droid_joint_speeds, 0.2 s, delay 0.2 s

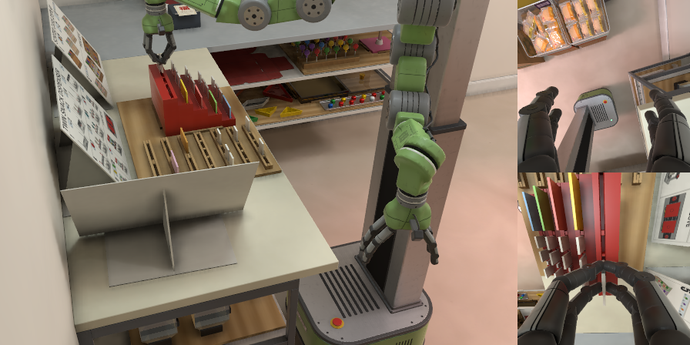R joints 23 30 36 47 120 148 97, 586 -411 1060, 0 0 -100, 100 0 0, 0, tips 19 -5 145, 18 6 145, -18 8 146, -18 -8 146. L joints 62 -29 67 72 125 141 -136, 244 506 971, 0 0 -100, 95 -32 0, 126, tips 18 74 147, 18 -74 147, -18 -74 147, -18 74 147. Torso joints 826. Base. Camera 840 1282 1872, -26 -76 -60, -95 32 2

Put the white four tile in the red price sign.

[0.00, -0.02, 0.02, 0.01, -0.01, 0.01, -0.01, 1.00, 0.000, 0.000, 0.000, 0.000, 0.000, 0.000, 0.000, 0.000, 0.000, 0.000, 0.000, 0.000, 0.00, 0.00, 0.00, 0.00, 0.00, 0.00, 0.00, 0.00, 0.000, 0.000, 0.000, 0.000, 0.000, 0.000, 0.000, 0.000, 0.000, 0.000, 0.000, 0.000, 0.000, 0.000, 0.000, 0.00]
